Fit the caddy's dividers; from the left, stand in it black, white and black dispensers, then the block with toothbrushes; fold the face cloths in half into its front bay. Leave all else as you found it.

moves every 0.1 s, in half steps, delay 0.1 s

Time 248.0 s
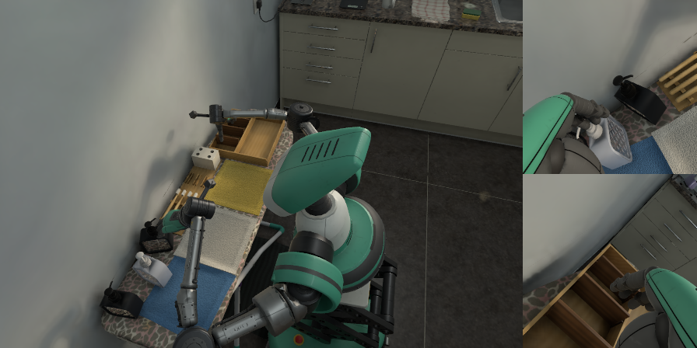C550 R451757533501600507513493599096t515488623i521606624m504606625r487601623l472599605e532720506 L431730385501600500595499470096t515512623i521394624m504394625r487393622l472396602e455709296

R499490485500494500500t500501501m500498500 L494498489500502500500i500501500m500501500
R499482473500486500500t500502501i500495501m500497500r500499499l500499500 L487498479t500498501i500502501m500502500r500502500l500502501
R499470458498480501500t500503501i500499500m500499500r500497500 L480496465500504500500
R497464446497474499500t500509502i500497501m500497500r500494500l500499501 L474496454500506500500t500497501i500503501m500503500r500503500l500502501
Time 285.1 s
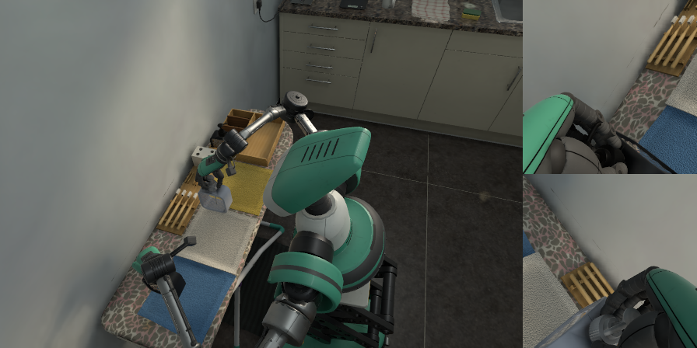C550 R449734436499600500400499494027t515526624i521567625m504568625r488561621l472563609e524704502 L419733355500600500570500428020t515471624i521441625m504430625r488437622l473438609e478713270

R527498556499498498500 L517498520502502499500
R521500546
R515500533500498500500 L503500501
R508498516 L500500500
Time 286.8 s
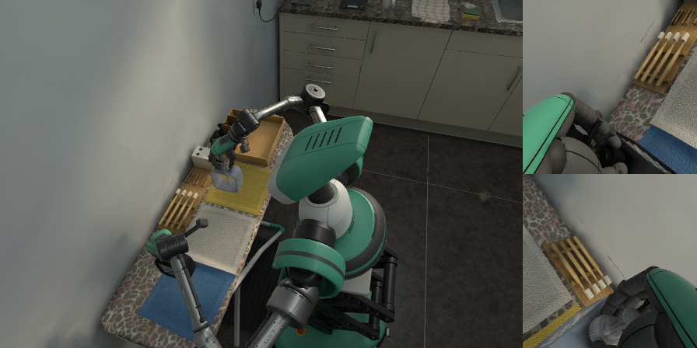C550 R459734460500600500400500492027t515526624i521567625m504568625r488561621l472563609e543707520 L426733371500600500569500428020t515471624i521441625m504430625r488437622l473438609e480714283

B499441500
B500437500
B500434500
B500433499
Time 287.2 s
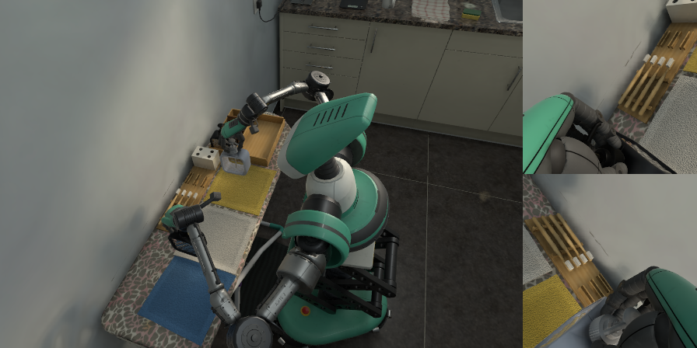C550 R466734483500600500400500492027t515526624i521567625m504568625r488561621l472563609e551707542 L433733394500600500569500428020t515471624i521441625m504430625r488437622l473438609e487714306

B499434500
B499436500
B500439500
B500444499
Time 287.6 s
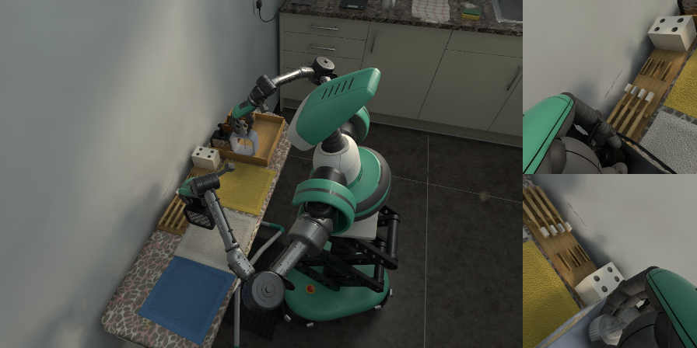C550 R476734513500600500400500492027t515526624i521567625m504568625r488561621l472563609e561707574 L443733423500600500569500427020t515471624i521441625m504430625r488437622l473438609e498714338

B500450500
B500456500
B500465500
B499474500
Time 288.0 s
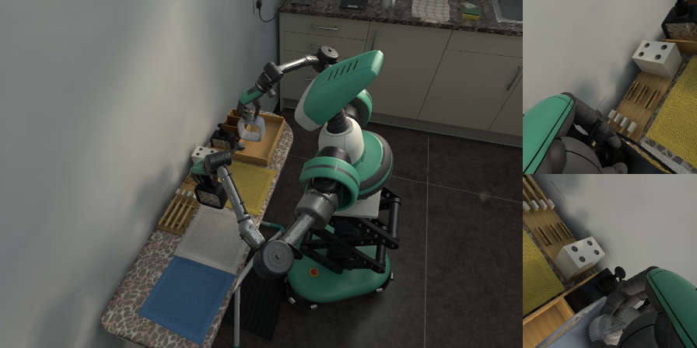C550 R482734532500600500400499492027t515526624i521567625m504568625r488561621l472563609e567707592 L449733443500600500569500427020t515471624i521441625m504430625r488437622l473438609e503714356

B500483500
hold
hold
hold
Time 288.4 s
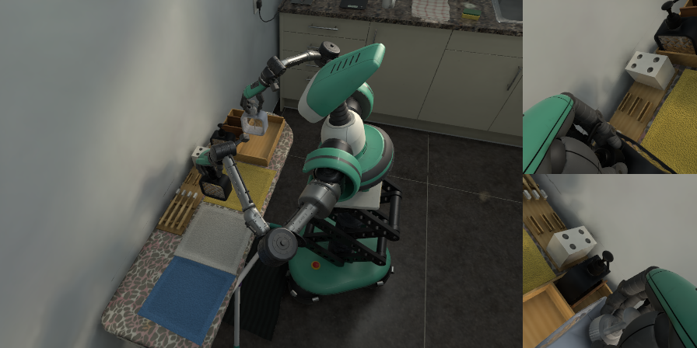C550 R484734538499600500400499492027t515526624i521567625m504568625r488561621l472563609e568707596 L451733449500600500569500427020t515471624i521441625m504430625r488437622l473438609e505714360

hold
hold
Rt501526491i499484495m501489496
hold
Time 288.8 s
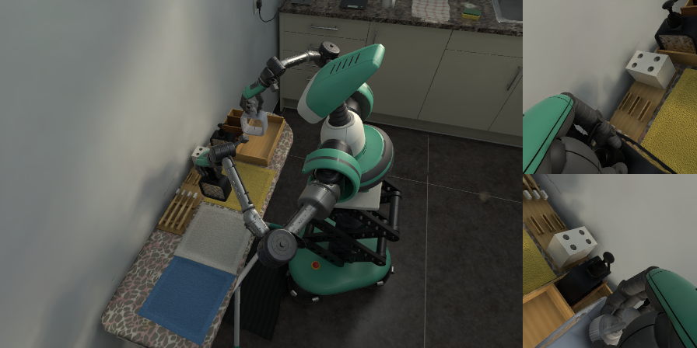C550 R484734537500600500400500492027t515526624i521567625m504568625r488561621l472563609e568707596 L451733448500600500569500427020t515471624i521441625m504430625r488437622l473438609e505714360

hold
hold
hold
R492498503
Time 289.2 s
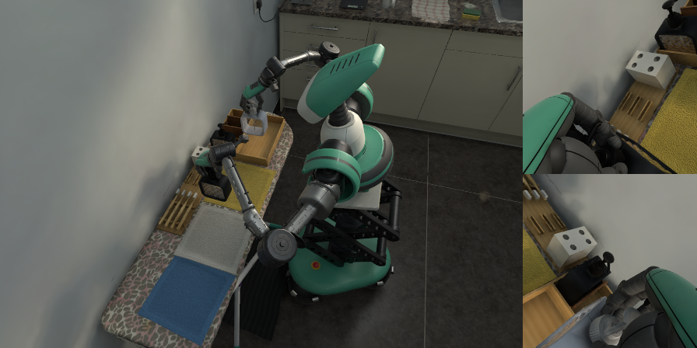C550 R484734537500600500400500492027t515526624i521567625m504568625r488561621l472563609e568707596 L451733448500600500569500427020t515471624i521441625m504430625r488437622l473438609e505714360

R481500506501500502500
R467500509503500503500
R459500511503502503500
R454498513501502504500
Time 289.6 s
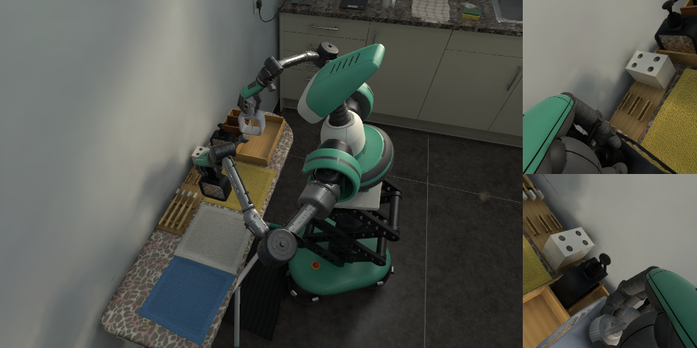C550 R479734539498600501400498492027t515526624i521567625m504568625r488561621l472563609e565707595 L451733448500600500569500427020t515471624i521441625m504430625r488437622l473438609e505714360

R452500514502502506500
R450500514504500505500
R450500514504500505500
R449500513504502505500
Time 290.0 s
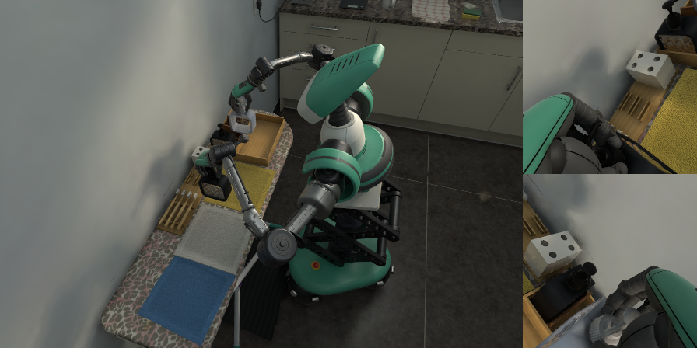C550 R468735542496600503400496493027t515526624i521567625m504568625r488561621l472563609e559708594 L451733448500600500569500427020t515471624i521441625m504430625r488437622l473438609e505714360

R451504512502502506500
R456512513
R461518511501500502500
R471518508
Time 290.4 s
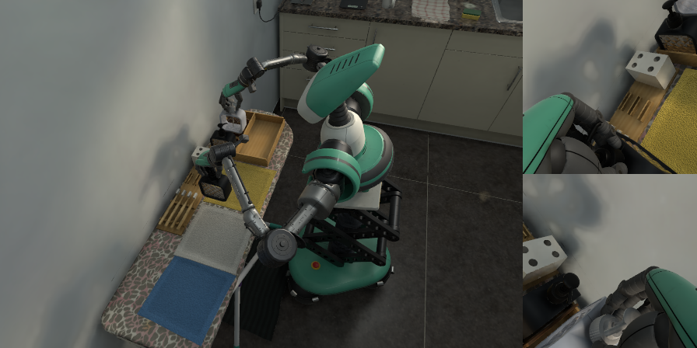C550 R458737545494600504400494494027t515526624i521567625m504568625r488561621l472563609e553709592 L451733448500600500569500427020t515471624i521441625m504430625r488437622l473438609e505714360

R478512505
R490506501
hold
hold
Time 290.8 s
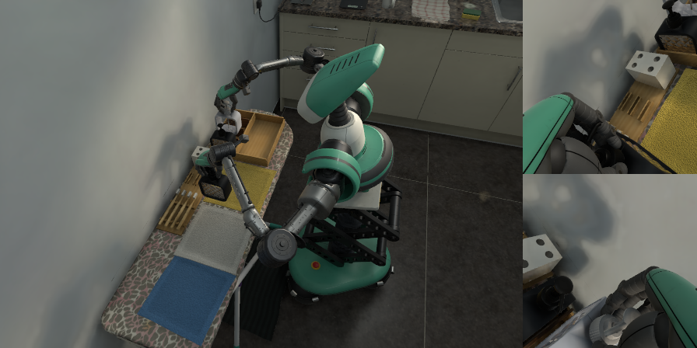C550 R454739545493600504400494494027t515526624i521567625m504568625r488561621l472563609e552710591 L451733448500600500569500427020t515471624i521441625m504430625r488437622l473438609e505714360

hold
R500504500
R500510500
R500518500
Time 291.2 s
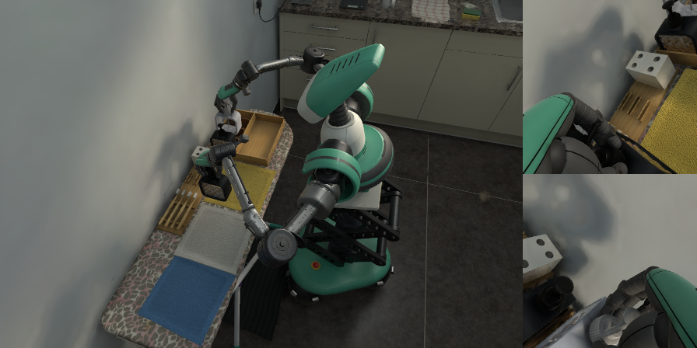C550 R454740545493600505400493494027t515526624i521567625m504568625r488561621l472563609e552710591 L451733448500600500569500427020t515471624i521441625m504430625r488437622l473438609e505714360

R500524500e505502503
R500528500
R501528502
R503530501
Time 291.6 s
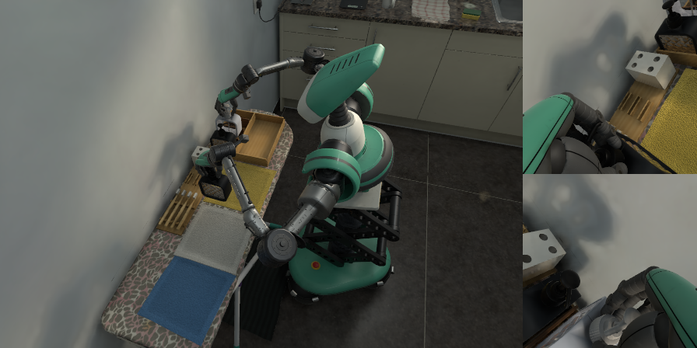C550 R454745546493600504400493494027t515526624i521567625m504568625r488561621l472563609e552711591 L451733448500600500569500427020t515471624i521441625m504430625r488437622l473438609e505714360

R502530499
R500530500
R500526500
R503522501
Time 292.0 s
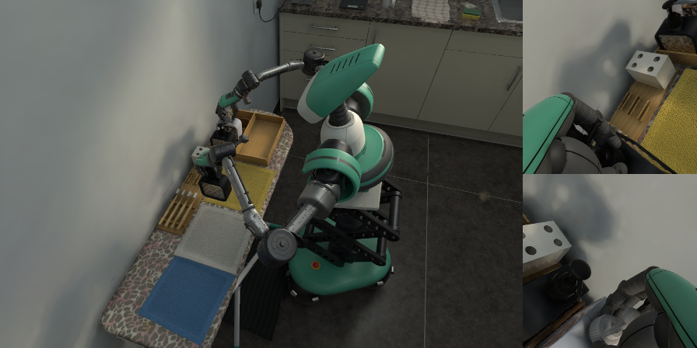C550 R454752546493600505400493494027t515526624i521567625m504568625r488561621l472563609e553714592 L451733448500600500569500427020t515471624i521441625m504430625r488437622l473438609e505714360

R500514500
R500510500
R500508500
R502508499
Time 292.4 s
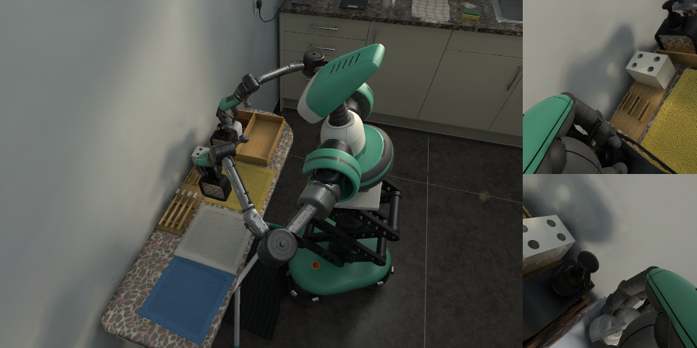C550 R454755546493600505400493494027t515526624i521567625m504568625r488561621l472563609e553715592 L451733448500600500569500427020t515471624i521441625m504430625r488437622l473438609e505714360

R502506499
hold
hold
R500502500
Rt502520494i500488496m500492497
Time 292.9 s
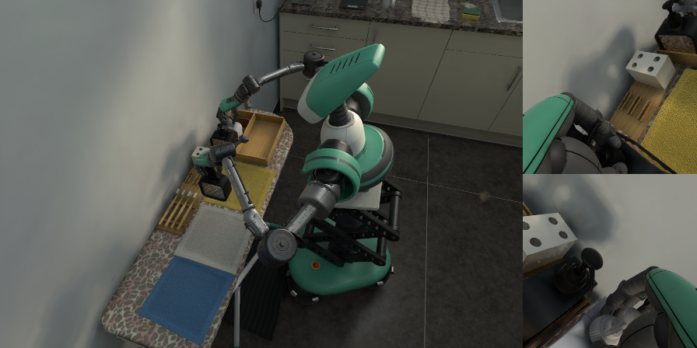C550 R454756546493600505400493494027t515526624i521567625m504568625r488561621l472563609e553715592 L451733448500600500569500427020t515471624i521441625m504430625r488437622l473438609e505714360

Rt501507499i500496499m500497499
R503500501t500499500i500501500m500501500r500501500
Rt500498500r500502500l500502500 Li500511496m500511496r501505499
Rt500498500i499501500m500502500r500503500l500503500
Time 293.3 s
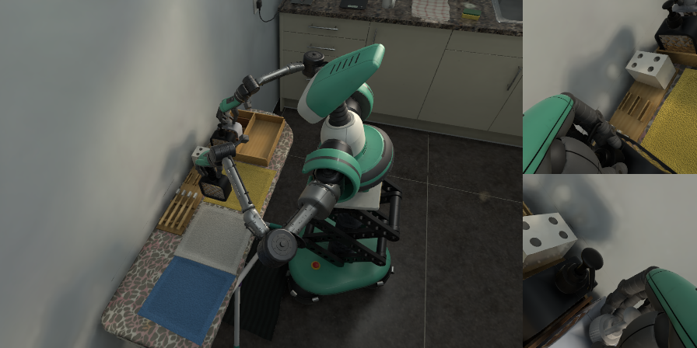C550 R455756546493600505400493494030t515524624i521569626m504570626r488562621l472563609e553715592 L451733448500600500569500427020t515471624i521441625m504430625r488437622l473438609e505714360

R500500500t500498500i500502500m500502500r500503500l500504500
Rt500494500i500505500m500505500r500507500l500507500
Rt500491500i500511500m500509500r500514500l500513500
Rt500493500r500512500l501512500
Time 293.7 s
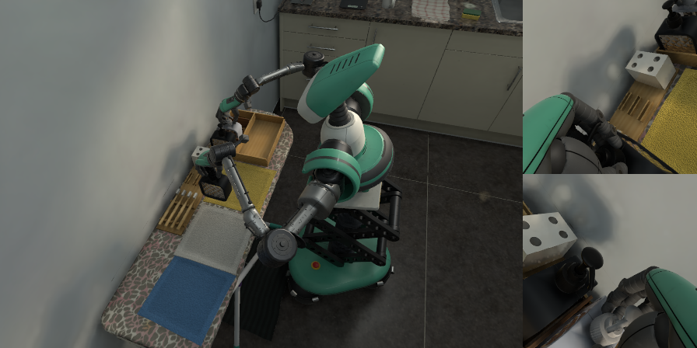C550 R454757546493600505400493494038t515520624i521572626m504574626r488567621l472569609e553715592 L451733448500600500569500427020t516471624i522441625m503430625r488437622l473438609e505714360

Ri500505500m500504500r500509500l500509500
R500496500i500500499l500504500
R500488500i500499500m500499500
R500476500
